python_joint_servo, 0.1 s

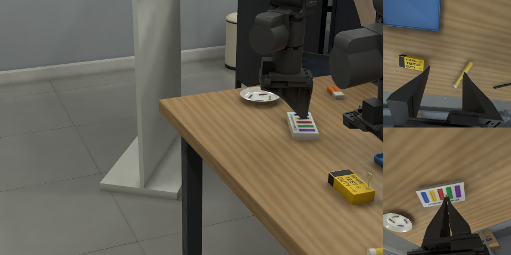R joints 31 39 71 70 91 50, 397 -61 41, 2 0 -100, 32 95 1, 3. L joints 1 29 72 83 90 1, 397 295 106, -8 1 -100, -1 100 1, 75. Camera 948 938 507, -27 -87 -41, -95 30 0
right.servo_j([0.540, 0.674, 1.235, 1.214, 1.584, 0.866])
right.gripper.move(0.003)
left.servo_j([0.013, 0.509, 1.262, 1.450, 1.576, 0.025])
left.gripper.move(0.075)

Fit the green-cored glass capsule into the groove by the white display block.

right.servo_j([0.545, 0.682, 1.235, 1.209, 1.584, 0.868])
right.gripper.move(0.002)
